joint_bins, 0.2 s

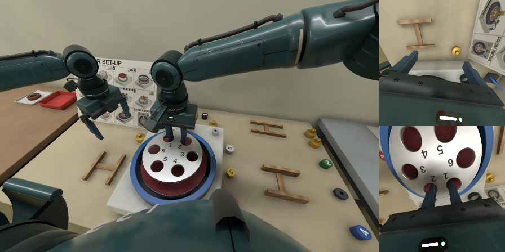R joints 115 -6 -108 89 116 -71 87, 367 110 942, 1 0 -100, 0 100 0, 29. L joints 116 73 -113 116 96 -88 -64, 390 341 934, 1 1 -100, 97 -26 0, 110. Torso joints 336. Base. Head 12 45. Camera 109 17 1266, 69 15 -71, 21 -98 0

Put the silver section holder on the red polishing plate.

128 128 128 128 128 127 128 0 128 128 128 128 128 128 128 255 128 128 128 128 128 128
